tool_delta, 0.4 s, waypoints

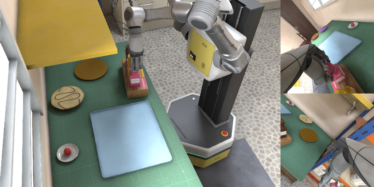R -106 752 1462, 0 100 0, -90 0 -44, 104, tips 9 -10 133, 25 112 135, 7 113 135, -11 113 131. L -33 817 1001, 0 100 0, -13 0 99, 39, tips 14 -22 134, 25 -76 135, 6 -77 135, -11 -71 131. Base. Camera 1815, 0 71 70, 100 0 0

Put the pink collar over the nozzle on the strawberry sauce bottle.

R501500500 L500500500500500572485t500495499i499501500m500501500r500500500 B500500500
